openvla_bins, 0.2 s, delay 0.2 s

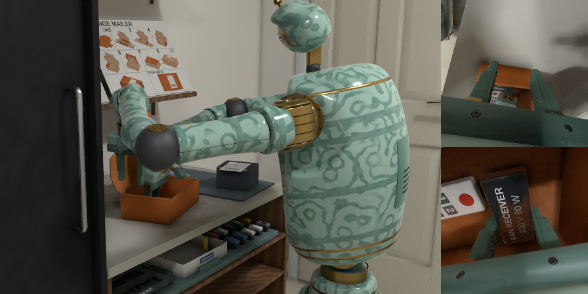R -211 175 1673, -21 94 27, -30 20 -93, 45. L -231 79 1466, -5 91 41, -95 -17 26, 44. Base. Camera 544, 1 -98 -21

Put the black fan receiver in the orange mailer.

127 126 127 127 128 128 80 128 128 128 128 128 128 101 128 128 128
